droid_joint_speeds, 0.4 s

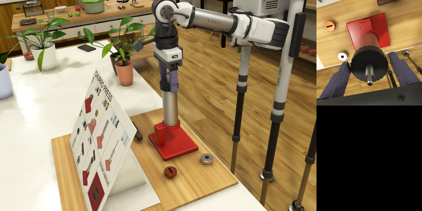R joints -78 105 74 82 77 107 167, 685 321 254, 0 0 -100, 9 -100 0, 68. Torso joints 676. Base. Camera 912 1082 648, -21 -83 -51, -96 28 -7

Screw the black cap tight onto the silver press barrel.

[-0.01, 0.04, 0.04, 0.00, -0.04, -0.04, -0.61, 0.35, 0.000, 0.000, 0.000, 0.000]
